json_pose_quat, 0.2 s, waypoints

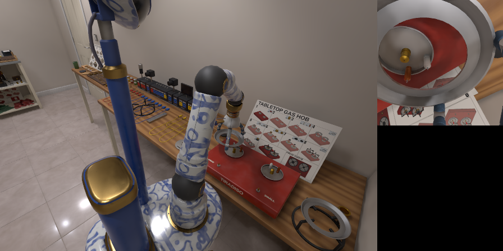R 473 179 139, 14 9 -99, 80 57 17, 142, tips 0 -105 130, 65 36 148, -65 36 148. Base. Camera -182 -319 731, 50 66 -56, 80 -60 1
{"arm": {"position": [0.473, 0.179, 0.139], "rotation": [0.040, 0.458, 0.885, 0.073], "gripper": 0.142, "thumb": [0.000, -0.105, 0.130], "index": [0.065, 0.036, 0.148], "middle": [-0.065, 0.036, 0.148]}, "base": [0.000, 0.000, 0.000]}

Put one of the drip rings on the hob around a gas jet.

{"arm": {"position": [0.473, 0.180, 0.139], "rotation": [0.040, 0.458, 0.885, 0.072], "gripper": 0.138, "thumb": [0.000, -0.104, 0.131], "index": [0.055, 0.031, 0.150], "middle": [-0.054, 0.031, 0.151]}, "base": [0.004, -0.031, -0.001]}
